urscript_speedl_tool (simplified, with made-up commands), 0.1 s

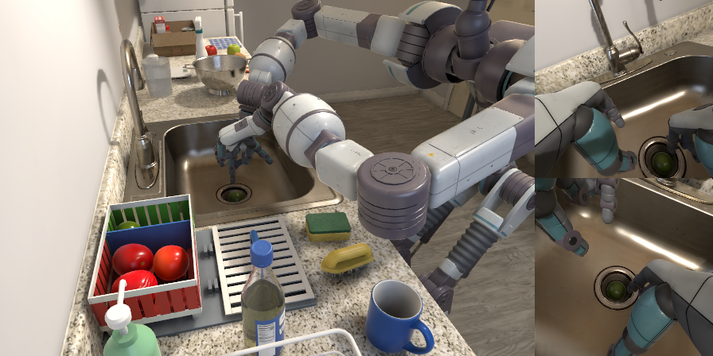R -66 674 1065, 39 91 -13, -89 34 -29, 84, tips 22 -14 152, 22 128 153, 8 54 93. L -107 571 954, -11 97 22, 97 5 23, 30, tips 21 -23 153, 21 -93 155, 9 -55 93. Base. Camera 1496, -1 55 83, 100 1 0

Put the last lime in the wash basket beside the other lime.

right: speedl(in_tool([-0.003, 0.038, 0.051, 0.00, 0.00, 0.00]), a=5)
right: rq_move(74)
right: set_thumb([0.000, 0.000, 0.000])
right: set_index([0.000, 0.000, 0.000])
right: set_middle([0.000, 0.000, 0.000])
left: speedl(in_tool([0.000, 0.000, 0.000, 0.00, 0.00, 0.00]), a=5)
left: rq_move(190)
left: set_thumb([0.000, 0.000, 0.000])
left: set_index([0.000, 0.000, 0.000])
left: set_middle([0.000, 0.000, 0.000])
set_base([0.000, 0.000, 0.00])
